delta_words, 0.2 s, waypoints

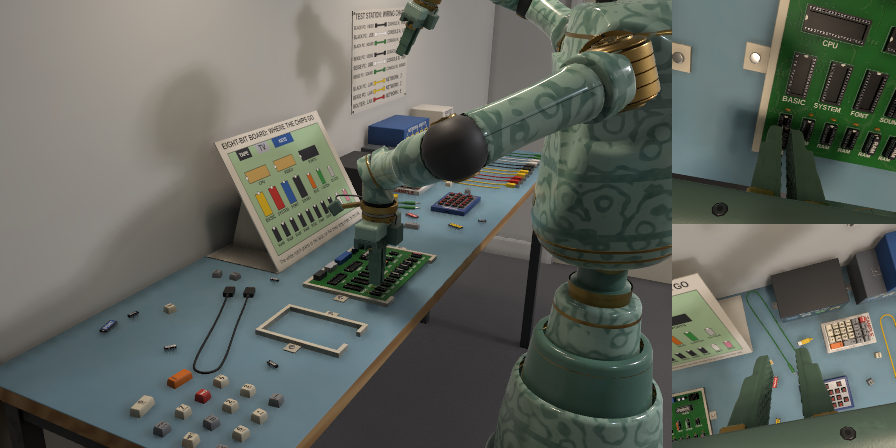R 172 158 1729, -36 91 22, 49 -1 87, 22. L 80 528 1154, -1 100 0, 48 0 88, 6. Base. Camera 574, 0 34 94, 100 0 0

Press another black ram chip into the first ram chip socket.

R right 0 close 1 L down 8 near 1 tipaway 0 close 6 B500500500
